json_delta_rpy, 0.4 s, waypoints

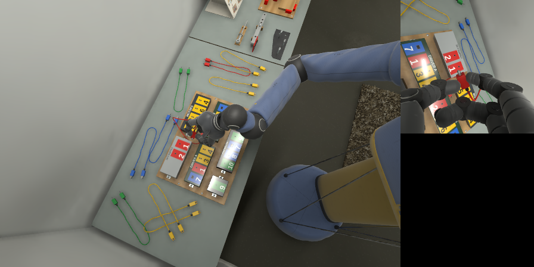R 733 -317 1103, 52 -17 -83, 49 -74 46, 0, tips 0 -23 166, 15 6 174, -15 -26 118. Base. Camera 702 -1 2005, 1 -32 -95, -99 12 -5

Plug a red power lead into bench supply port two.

{"arm": {"position": {"x": -22.9, "y": -12.2, "z": 108.4}, "rotation": {"roll": -1.0, "pitch": -10.9, "yaw": 5.3}, "thumb": {"thumb_x": 0.0, "thumb_y": 4.8, "thumb_z": -1.8}, "index": {"index_x": 0.0, "index_y": -7.6, "index_z": -3.5}, "middle": {"middle_x": 0.0, "middle_y": 0.6, "middle_z": -0.3}}, "base": {"forward": -0.1, "left": 0.0, "turn_left": 0.0}}
